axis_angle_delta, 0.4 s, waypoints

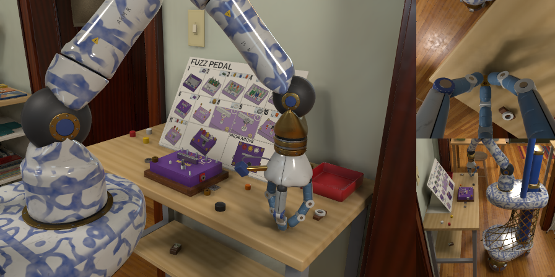R 342 -301 22, 0 0 -100, 98 21 0, 10, tips 0 -13 146, 10 6 146, -12 7 146. Base. Camera -272 -591 432, 74 58 -34, 62 -78 0

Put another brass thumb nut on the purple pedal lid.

position: 2.0 4.8 4.6; rotation: 0.00 -0.01 1.00 21.9; gripper: 0.0; thumb: 0.0 0.6 -0.3; index: -0.8 -0.5 -0.4; middle: 0.8 -0.5 -0.4
base: 0.0 0.0 0.0
